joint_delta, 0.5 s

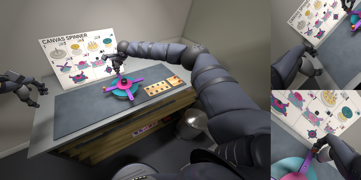R joints 93 24 -98 72 70 -55 43, 702 -90 938, 1 0 -100, 97 24 0, 6, tips 15 38 124, 24 58 125, 6 58 125, -10 42 56, -22 42 51. L joints 104 70 -90 125 74 -73 50, 489 261 1035, 0 0 -100, -99 12 0, 49, tips 15 -15 125, 24 -79 125, 7 -79 126, -10 -41 66, -21 -39 59. Torso joints 650. Base. Camera 125 -25 1360, 64 -22 -74, -32 -95 0

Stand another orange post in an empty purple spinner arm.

R500500500500500500500505t500496500i500503500m500503500r500499500l501499501 L500500500500500500500501t500500500i500501500r500500500l500499499 B500500500
